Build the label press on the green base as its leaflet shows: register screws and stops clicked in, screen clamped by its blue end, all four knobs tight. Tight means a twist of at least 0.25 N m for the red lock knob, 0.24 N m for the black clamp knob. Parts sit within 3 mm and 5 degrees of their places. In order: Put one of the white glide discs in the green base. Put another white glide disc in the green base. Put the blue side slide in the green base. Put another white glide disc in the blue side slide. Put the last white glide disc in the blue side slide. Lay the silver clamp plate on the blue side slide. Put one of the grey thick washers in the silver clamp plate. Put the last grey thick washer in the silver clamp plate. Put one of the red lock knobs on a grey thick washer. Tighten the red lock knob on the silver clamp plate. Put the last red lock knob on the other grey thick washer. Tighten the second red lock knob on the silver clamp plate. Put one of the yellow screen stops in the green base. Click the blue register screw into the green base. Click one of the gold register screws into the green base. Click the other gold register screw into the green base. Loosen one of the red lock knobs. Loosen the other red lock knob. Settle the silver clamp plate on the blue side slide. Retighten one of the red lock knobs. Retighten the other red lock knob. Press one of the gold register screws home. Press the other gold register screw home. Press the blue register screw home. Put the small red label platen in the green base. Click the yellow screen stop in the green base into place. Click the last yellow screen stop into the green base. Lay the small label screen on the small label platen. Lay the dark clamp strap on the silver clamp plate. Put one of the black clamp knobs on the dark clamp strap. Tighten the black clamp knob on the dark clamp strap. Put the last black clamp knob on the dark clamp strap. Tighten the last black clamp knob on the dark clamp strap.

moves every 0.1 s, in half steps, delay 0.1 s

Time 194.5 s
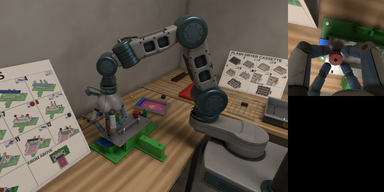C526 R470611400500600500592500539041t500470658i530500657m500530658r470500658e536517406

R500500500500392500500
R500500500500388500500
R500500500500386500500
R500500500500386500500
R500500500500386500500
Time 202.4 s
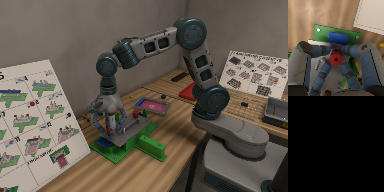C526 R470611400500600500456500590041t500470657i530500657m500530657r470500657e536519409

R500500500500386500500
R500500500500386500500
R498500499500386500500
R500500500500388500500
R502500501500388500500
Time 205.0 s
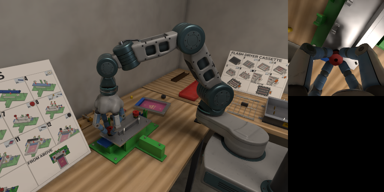C526 R470611400500600500559500420026t500477656i523500657m500522657r478500657e537523413

R500498500502612501500t500512495i480500490m500481490r520500490
R502498501502614501500
R502498501500614500500
R502498501500614500500
R502498501500614500500
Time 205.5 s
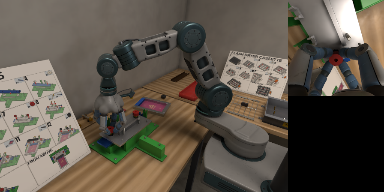C526 R470612400500600500465500406025t500477656i522500657m500521657r478500657e537521412

R502498501500616500500e499500502
R500498500500614500500
R503498499500614500500
R501498498500614500500
R501498498500614500500
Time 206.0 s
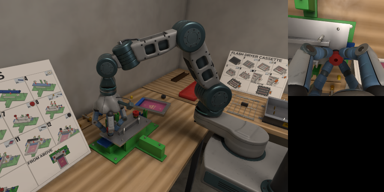C526 R470612400500600500401500485025t500477656i522500657m500521657r478500657e536521411

R501498498500614500500
R501498498500614500500
R501498498500614500500
R501498498500614500500
R501498498500614500500
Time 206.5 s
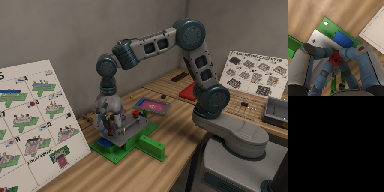C526 R470612400500600500438500579025t500477656i522500657m500521657r478500657e536519410

R501498498502614501500e501498498
R501498498502614501500
R500498500500614500500
R498498499500614500500
R498498499500614500500
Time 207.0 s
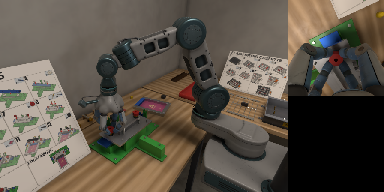C526 R470612400500600500538500593025t500477656i522500657m500521657r478500657e536518409

R498498499500614500500
R498498499500592500500
R498498499502548501500
hold
hold
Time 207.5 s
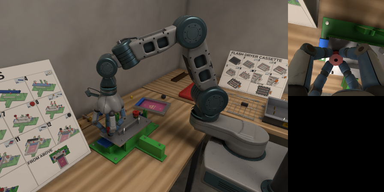C526 R470612400500600500594500533025t500477656i522500657m500521657r478500657e535517406

Rt500509496i484499492m500484493r516499492
Rt500504498i494500497m500494497r506500497
R500498500500500500500t500499500i501500500m500501500r499500500
Rt500497500i503500500m500503500r497500500
Rt500495500i504500500m500504500r496500500
hold
Rt500498500i503500500m500503500r496500500
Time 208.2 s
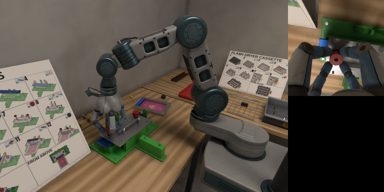C526 R470611400500600500595500533034t500473657i526500657m500525657r475500657e536517406

Rt500499500i503500500m500503500
R500500500500494500500m500503500r497500500
R500498500500458500500t500499500
R500496500500414500500t500499500
R500496500498390499500t500499501
R500498500498386499500
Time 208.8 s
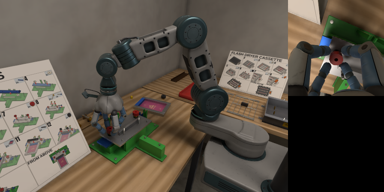C526 R470611400500600500580500560040t500471657i530500657m500529657r470500657e536517407

R500500500500386500500
R500500500500386500500
R500500500500386500500e501510513
R499500502500386500500
R501500503498386499500r499500501
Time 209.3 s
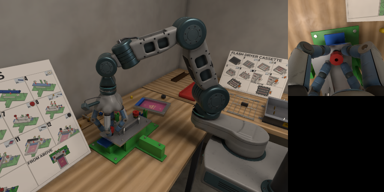C526 R470611400500600500486500599040t500470658i530500657m500530657r471500657e536518409

R499500497498386499500
R501500498500388500500
R502500501499388502500
R500500500500386500500
R497500501500386500500
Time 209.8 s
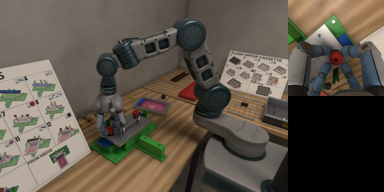C526 R470611400500600500407500537040t500470658i530500657m500530657r469500658e536520411

R500500500500386500500
R502500501500386500500t500499500
R502500501500386500500
R498500499500386500500
R500500500500386500500
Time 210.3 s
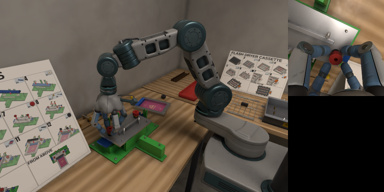C526 R470611400500600500422500437041t500470657i530500657m500530657r469500658e537521411

R502500501500386500500
R500500500500386500500
R500500500500388500500e501510506
R502502501500388500500
R502502501500392500500t500504500i497500500m500496500r505500499
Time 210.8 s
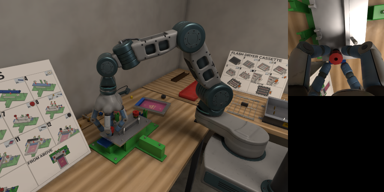C526 R470611400500600500516500401041t500470657i529500657m500530657r469500658e537522413

R498502499500428500500t500505500
R498502499500472500500t500505500i496500500m500496500r505500500
Rt500505500i496500500m500496500r504500500
Rt500505500m500496500r504500500
Rt500502500i496500500m500496500r505500500
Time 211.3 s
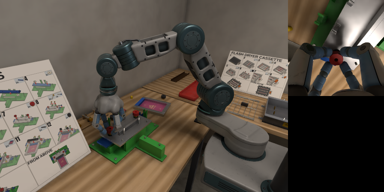C526 R470612400500600500564500423030t500476657i525500657m500525657r475500657e536523413

Rt500499499i501500500m500501500
Rt500504499i497500499m500496499r503500499
Rt500510496i489500495m500488495r510500495
Rt500512495i485500493m500484493r514500493
R501500498500504500500
R501500498502542501500t500511495i484500493m500484492r515500492
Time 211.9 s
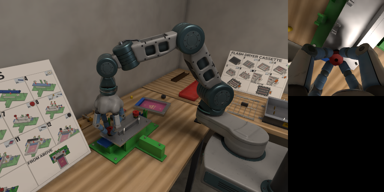C526 R470612400500600500563500423025t500478657i523500657m500522657r479500657e537523413

R500498500502586501500t500513494i482500492m500482491r517500491
R500498500500608500500t500514494i481500491m500480490r519500490
R501498498500614500500t500514493i481500490
R501498498500614500500
R501498498500614500500
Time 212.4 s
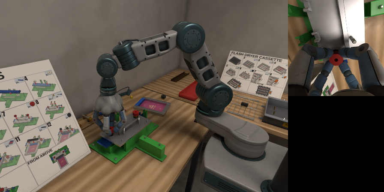C526 R470612400500600500485500401025t500478657i523500657m500522657r479500657e536522412

R501498498500614500500
R501498498500614500500e500500500
R501498498500614500500
R501498498500614500500
R499498497500614500500
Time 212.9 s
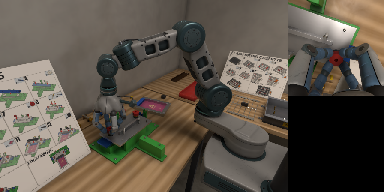C526 R470612400500600500407500464024t500479657i522500656m500522657r479500657e536521411

R499498497500614500500
R499498497500614500500
R499498497500614500500
R499498497500614500500
R499498497500614500500
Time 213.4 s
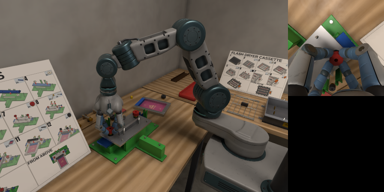C526 R470612400500600500423500564024t500479657i522500656m500522657r479500657e536520410

R498498499500614500500e500498500
R498498499500614500500
R498498499502614501500
R498498499502614501500
R498498499499614502500
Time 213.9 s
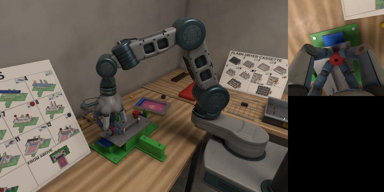C526 R470612400501600500518500598024t500479657i522500656m500522657r479500657e535519409

R498498499499614502500
R498498499500614500500
R498498499500608500500e500498496
R500498500500572500500
R500498500500528500500
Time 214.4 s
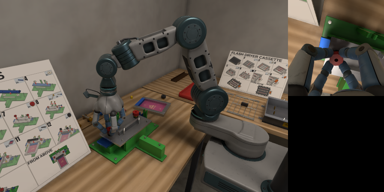C526 R470612400500600499592500538024t500479657i522500656m500522657r479500657e535517407

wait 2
Rt500507497i489500496m500488495r511500495
Rt500501500i499500500m500499500r501500500
Rt500498500i502500500m500502500r498500500
Rt500496500i504500500m500504500r496500500
Rt500494499i506500499m500506499r494500499
R500500500t500494500i506500500m500506500r494500500
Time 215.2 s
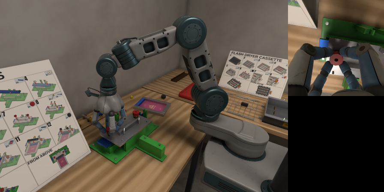C526 R470612400500600500594500533030t500476657i525500657m500525658r476500657e535517407

Ri503500500m500504500
Ri501500501
R500500500500480500500
R502496501500436500500
R502494501500400500500
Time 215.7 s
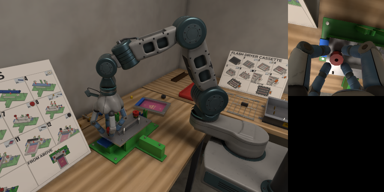C526 R470612400500600499592500538041t500470657i530500657m500530657r471500657e535517407

R502496501500388500500
R500500500500386500500
R500500500500386500500
R502500501500386500500
R502500501500386500500
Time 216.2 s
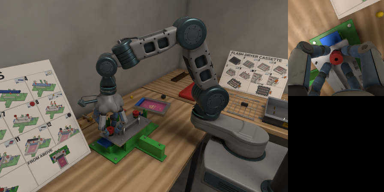C526 R470611400500600500518500598041t500470657i530500658m500530657r471500657e536518408

R500500500498386499500r498500501
R499500502498386499500
R500500500500386500500
R500500500500386500500e503508509
R500500500500386500500
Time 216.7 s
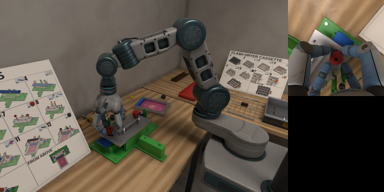C526 R470611400500600500423500564041t500470657i530500658m500530657r470500658e536519410

R502500501498386499500
R500500500498386499500
R499500502500388500500
R499500502500388500500
R501500498500386500500
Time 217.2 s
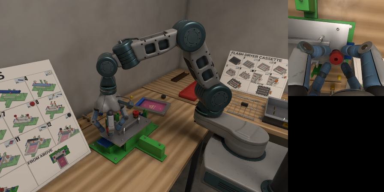C526 R470611400500600500406500465041t500470657i530500658m500530657r470500658e536521411

R501500498500386500500
R500500500500386500500
R500500500500386500500
R500500500500386500500
R502502501500386500500
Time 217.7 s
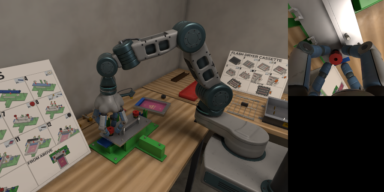C526 R470611400500600500484500401041t500470657i529500657m500530657r470500658e537521412

R501504503500386500500
R500506500500408500500t500504500i496500500m500496500r506500499e503510507
R500504500500452500500i495500500r506500500
Rt500504500i495500500m500496500
Rt500504500i495500500m500496500r505500500
